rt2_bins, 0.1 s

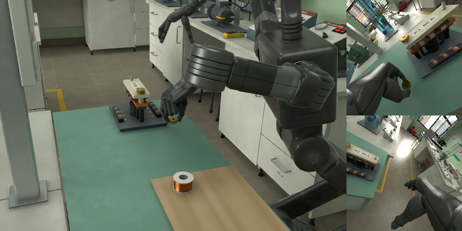R 415 -287 219, 0 0 -100, 100 0 0, 96, tips 15 -12 123, 21 106 124, 4 106 125, -13 107 122, -28 104 102. L 424 76 52, 0 0 -100, -94 -33 0, 12, tips 14 -29 125, 15 -66 125, 7 -44 65, -10 -42 57, -22 -41 52. Base. Camera 436 1139 556, -1 -91 -42, -100 0 2

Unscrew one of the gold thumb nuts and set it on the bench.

0 128 128 128 128 128 128 0 128 128 128 128 128 128 128 128 128 128 128 128 128 128 128 128 129 123 128 128 128 255 128 128 128 128 128 128 128 128 128 128 128 128 128 128 128 128 128 128
